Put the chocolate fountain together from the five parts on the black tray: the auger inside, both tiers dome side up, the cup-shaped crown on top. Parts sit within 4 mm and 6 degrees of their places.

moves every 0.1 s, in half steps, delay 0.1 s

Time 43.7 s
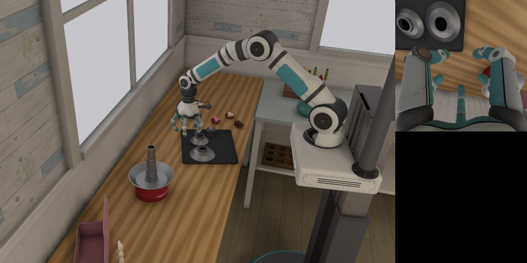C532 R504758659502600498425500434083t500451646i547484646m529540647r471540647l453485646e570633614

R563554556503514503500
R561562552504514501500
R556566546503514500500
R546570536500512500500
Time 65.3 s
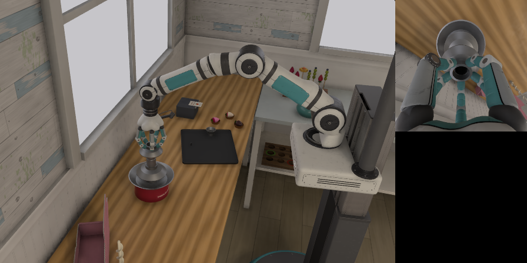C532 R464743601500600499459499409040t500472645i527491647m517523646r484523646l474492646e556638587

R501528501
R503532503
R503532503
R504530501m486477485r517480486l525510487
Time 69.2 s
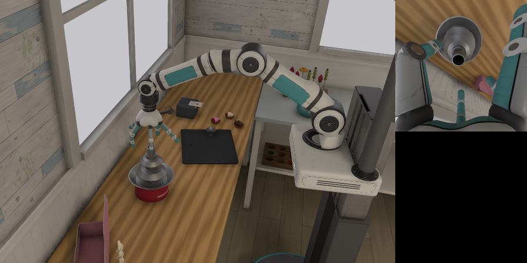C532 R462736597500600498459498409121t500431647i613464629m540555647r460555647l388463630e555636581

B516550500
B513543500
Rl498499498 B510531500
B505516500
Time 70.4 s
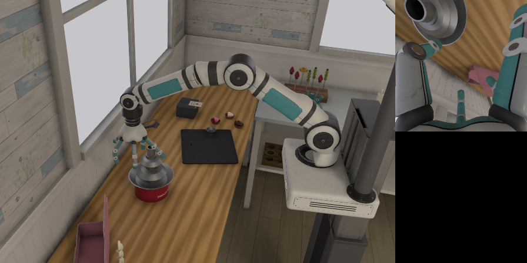C532 R450737571500600499459499409121t500431647i613464629m540555647r460555647l389464631e544636557

R502498490500498500500t500502500m499499500r501498500
R502498473500494500500t500506500m497496500r503496500
R504498449500488500500t500509500m495493500r505493500
R502498428500482500500t500511500m493491500r507491500
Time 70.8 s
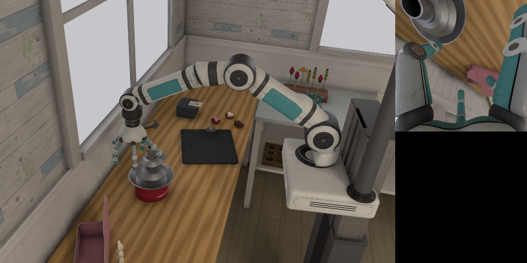C532 R450737569500600499461499408118t500433647i613464629m540554647r461554647l389464631e544635555

R501498410500474500500m493490500r507490500
R503500397500468500500t500505500m493490500r507490500
R502500393501466501500t500504500m493490500r507490500
R500502394501464501500t500506500m493490500r507490500
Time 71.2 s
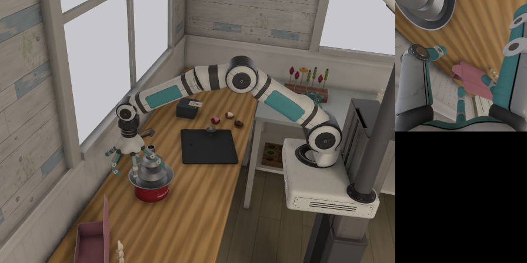C532 R450737550501600499478499402094t500444647i613464629m532544647r468544647l389464631e544634547

R502502395499464501500t500508500m493490500r507490500
R502504395499464501500t500510500m493490500r507490500
R502506395500464500500t500511500m497496500r503496500
R503508394500464500500t500511500m497496500r503496500
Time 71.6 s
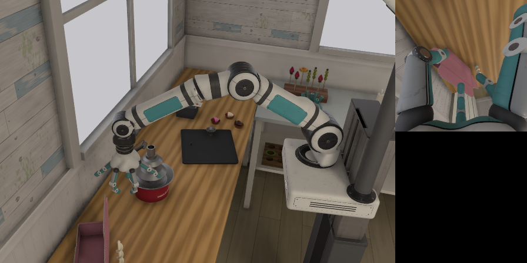C532 R450738526500600500506500400070t500452647i613464629m524533647r476532647l389464631e544635536

R503508394500464500500t500502499m498498499
R503512394500464500500t500507498i497501502m494492498r506493498l500500499
R503518397499466501500t500503500i500499500m499499500r501499500l498500498
R501524404499470501500t500503499i500499500m499499499r502498499l498499498
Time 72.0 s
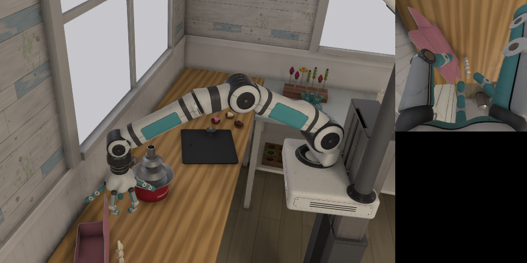C532 R450740502500600501533500406057t500460646i612464630m521528646r479528647l389464631e542641525

R501532424500478500500t500509498i497501502m496495498r504495498l499500499
R502536445500488500500t500501501i500500499m501501501r499502501l497499497
R503534472499494501500t500502500i500501500m499498500r501499500l498499498
R503526494t500497502i503499497m503504502r497504502l496499496
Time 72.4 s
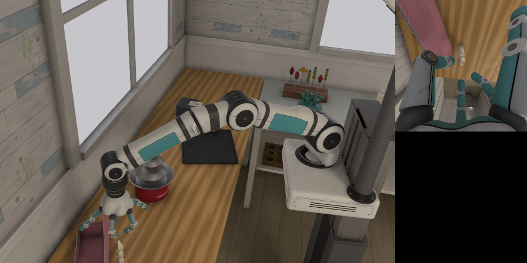C532 R449748484500600501549501413045t500468645i609464632m518524645r483524645l391465632e540651516

R503512503i502500499
Rl497499497
Rr499501500l497499497
Rl498499498
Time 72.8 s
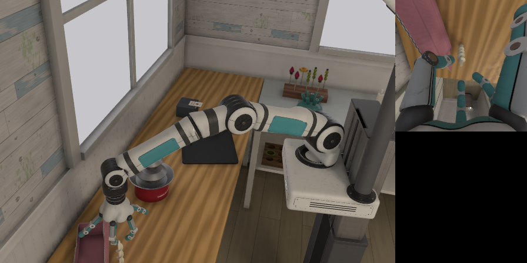C532 R449751483500600500550500413053t500465647i613464629m520528647r480528647l390464631e540652516

Rt500502500m499498500r501498500l498499498
R501502501t500506500m497496500r503495500
R501508501
R503512500t500506500m497496500r503495500
R503510500499500499500t500506500m497496500r504495500
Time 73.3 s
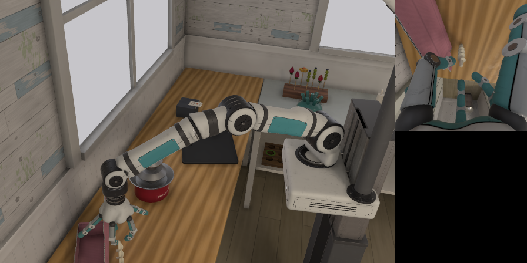C532 R449753483500600500550500413046t500470647i613464629m519525647r482525647l389464631e540653516

R503510500t500506500m497496500
R501512501t500506500m496495500r504495500
R501514501t500506500m496495500r504495500
R503512503t500506500m496495500r504495500
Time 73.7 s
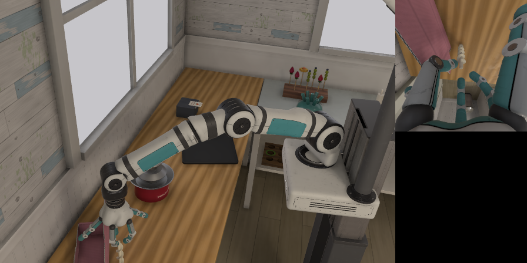C532 R449756483501600500550499413034t500476647i613464629m515521647r486520647l388464630e539656515

R503510503t500506500m496495500r504495500
R503510503t500506499m496495499r504495499
R503512500t500506499m496495499r504495499
R504510501t500505500m497495500r504495500
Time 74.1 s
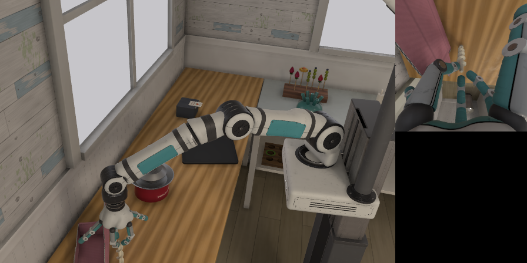C532 R449759483501600500550500413019t500484647i613464629m511515647r490514647l388464630e538658515

R503504503t500504500m497496500r503496500
Rt500504500m497496500r503496500
Rt500505500m497495500r503495500
Rt500500499m496495500
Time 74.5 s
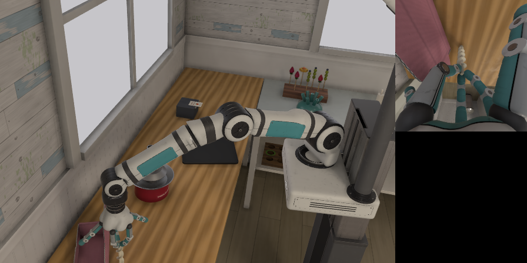C532 R449760483501600500550500413008t500489647i613464629m508511647r493510647l388464630e538659515

Rt500506496i498500501m496495496r504494496l500500499
Rt500513491i496501504m492490491r508490491l503501502
Rt500520487i494502505m490487488r510487488l506502505
Rt500518488i494502505r510488489l506502505
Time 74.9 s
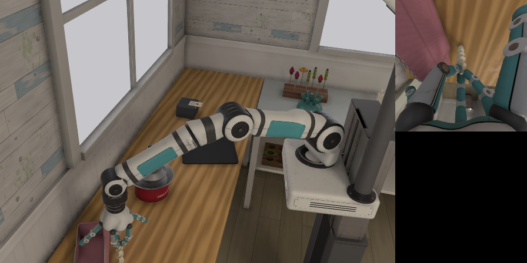C532 R449760483501600500550499413005t500489646i611464631m507509647r494507647l391464632e538659515

Ri494502505r509488490l504501503
Rt500517489i494502505l503501502
Ri494502504r509488491
Ri494502504
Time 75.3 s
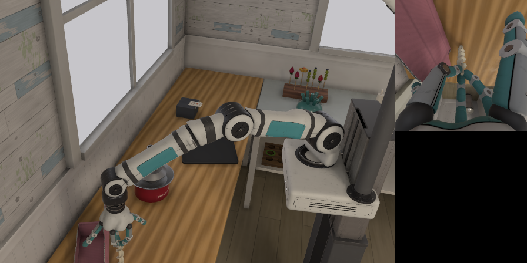C532 R449760483501600500550500413004t500491646i605466636m506509646r495507646l400467640e538659515

Ri494502504
R504488501i493502504l497499498
R504478501
R501466501
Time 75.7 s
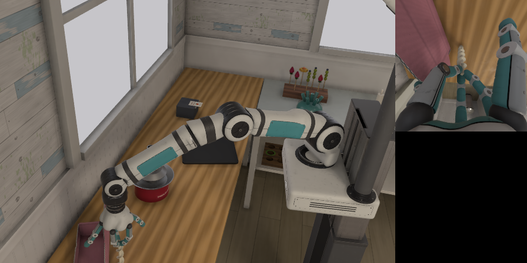C532 R449760483501600500550500413004t500491646i597469641m506509646r495507646l403469642e538658515

R503456506i496501502m491486490
R504438516500502500500i496501502
R507424530500504500500
R509418552500506500500
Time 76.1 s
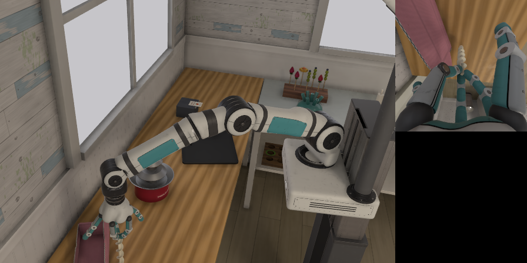C532 R449751484500600500549500413004t500491646i592470644m507509646r495507646l401468641e540652516

R512418572500506500500
R513424582500506500500
R513432588500508500500
R513438591500508500500
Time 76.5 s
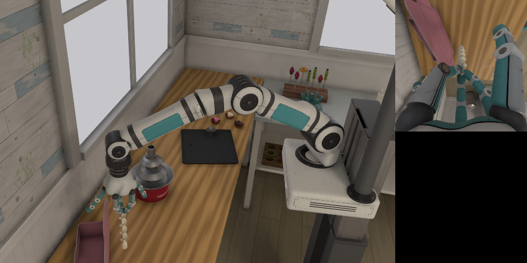C532 R451732500500600499544500410004t500491646i590471645m507509646r495507646l401468641e546634526

R513442594501508499500
R516446596501508499500
R514448598500510500500
R516450599500510500500
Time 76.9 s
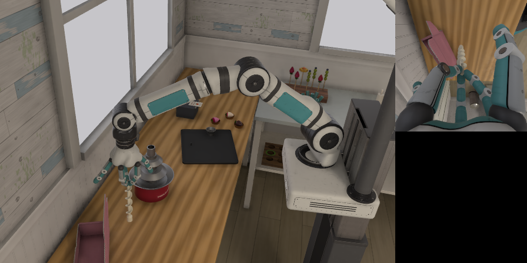C532 R453721518500600500539500408004t500491646i590471645m507509646r495507646l401468641e550627533

R516452599501510499500
R514456601501510499500
R515458602500512500500
R514458603500512500500
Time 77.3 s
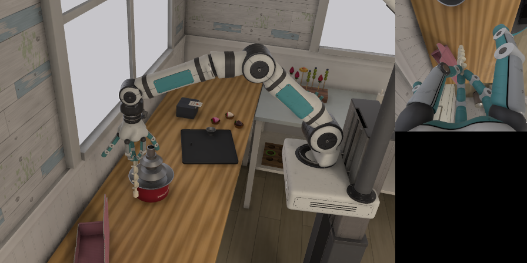C532 R456711540500600500532500405004t500491646i590471645m507509646r495507646l401468641e555621542

R514460603500510500500
R514464603500512500500
R515464605501512499500
R515466605501512499500
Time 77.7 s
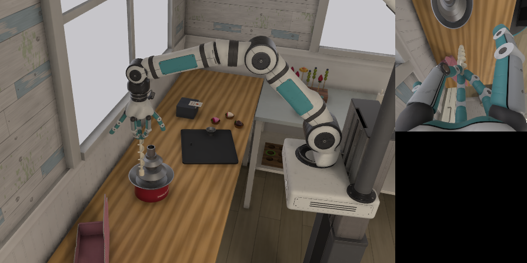C532 R459703562500600499523499403004t500491646i590471645m507509646r495507646l401468641e558617551

R515470605500512500500
R515472605500514500500
R517478603500514500500
R513486591501512501500
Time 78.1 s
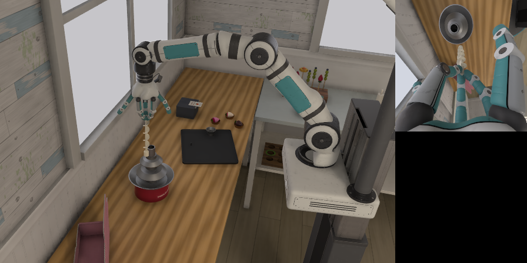C532 R462696585500600499514499401004t500491646i590471645m507509646r495507646l401468641e560618560

R510494571503512500500i499501500m491485489l499500499
R508504543501508499500
R504512518
R503508506
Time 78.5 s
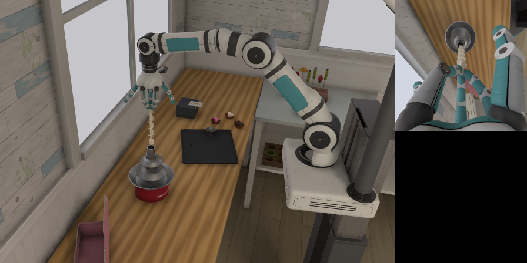C532 R464695601501600499506499400004t500491646i589471645m507509646r495507646l403469642e559620566

hold
hold
hold
hold
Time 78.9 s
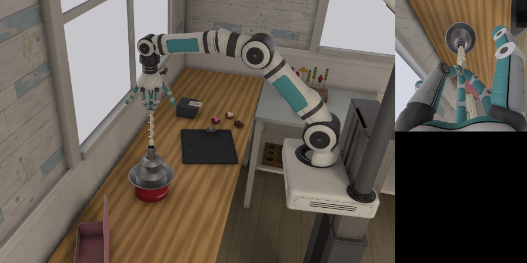C532 R464697602501600499506499400004t500491646i589471645m507509646r495507646l405469643e559620566

hold
R503498497
hold
hold
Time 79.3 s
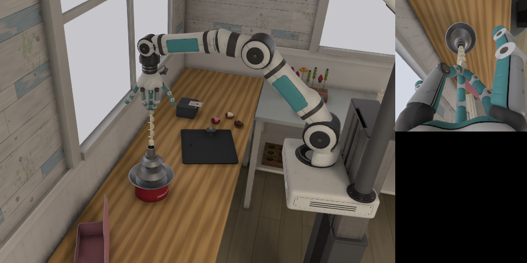C532 R464697601501600499506499400004t500491646i589471645m507509646r495507646l405469643e559620566

hold
R501500501
R499504501500502500500
R499508501500504500500
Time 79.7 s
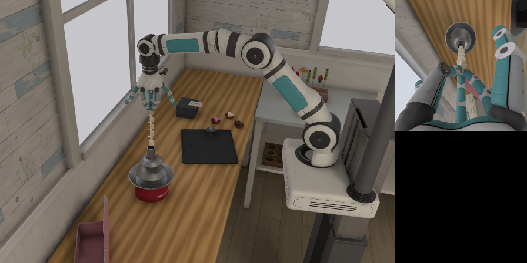C532 R464697601501600499505499400004t500491646i589471645m507509646r495507646l405469643e558621566

R500508500500504500500
R503508500500504500500
R503508500
R503510500500502500500
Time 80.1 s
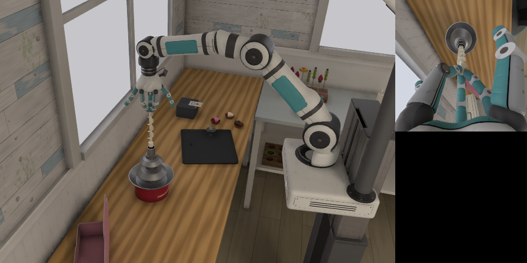C532 R463699601501600500503499400004t500491646i589471645m507509646r495507646l405469643e558621566

R503510500500504500500
R503508500
R503508500500504500500
R503508497
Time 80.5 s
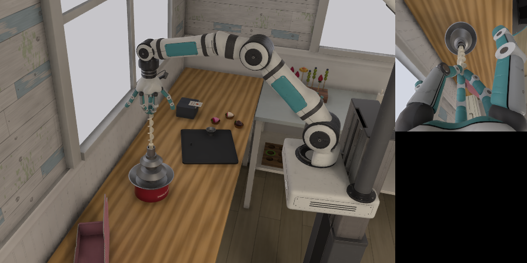C532 R464701601501600500500500400004t500491646i589471645m507509646r495507646l405469643e558622567

R503508497500502500500
R501508499500502500500
R501508499
R501508499
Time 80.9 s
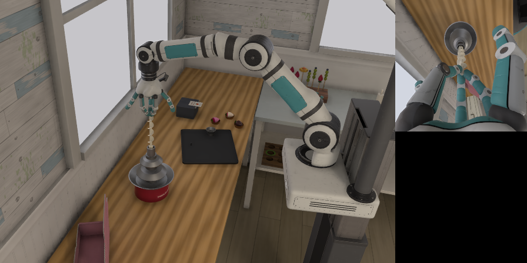C532 R464704601501600499498499400004t500491646i589471645m507509646r495507646l405469643e557622567

R503508500
R503510500
R503510500
R503508500
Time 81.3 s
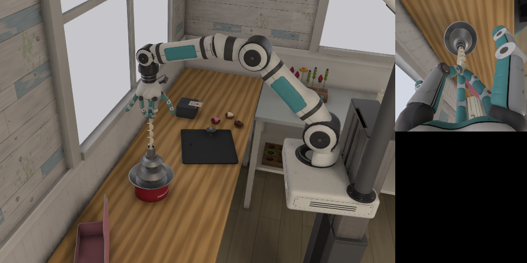C532 R463706601501600499498500400004t500491646i589471645m507509646r495507646l405469643e557623567

R504508501
R504506501t501516490m490485488r508489492
hold
R501498501
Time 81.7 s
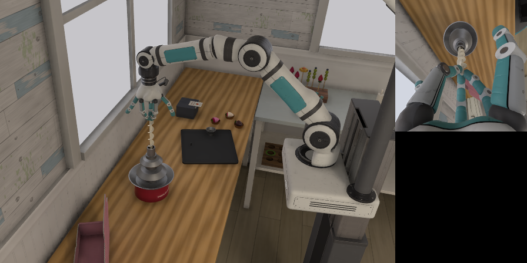C532 R464708601501600499498499400004t500491646i589471645m507509646r495507646l405469643e557623567

hold
hold
R504506501
R503518503
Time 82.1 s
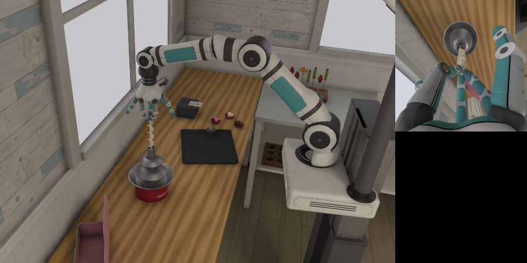C532 R463709601501600499498500400004t500491646i589471645m507508646r495507646l405469643e556623567

R503532503
R503544503
R503550500
R503552500
